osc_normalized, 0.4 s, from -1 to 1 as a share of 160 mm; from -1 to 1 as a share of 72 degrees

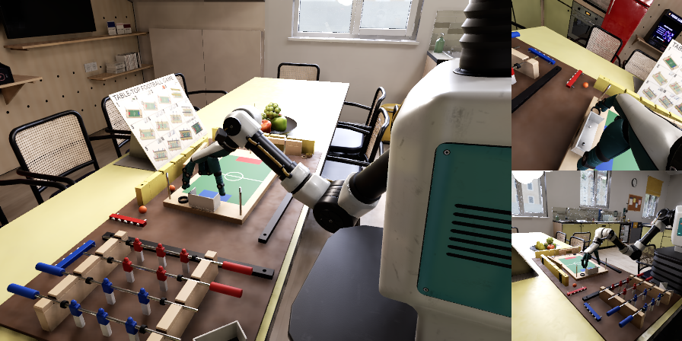R 574 -263 837, -2 20 -98, 99 12 0, 96, tips 15 -9 124, 24 103 125, 6 104 126, -10 40 66, -22 39 59. Base. Camera 76 376 1286, 42 -79 -45, -88 -47 0

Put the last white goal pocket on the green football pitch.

[-0.001, -0.001, 0.022, 0.000, 0.000, 0.000, -1.00, 0.000, 0.000, 0.000, 0.000, 0.000, 0.000, 0.000, 0.000, 0.000, 0.000, 0.000, 0.000, 0.000, 0.000, 0.000, 0.000, 0.000, 0.000]
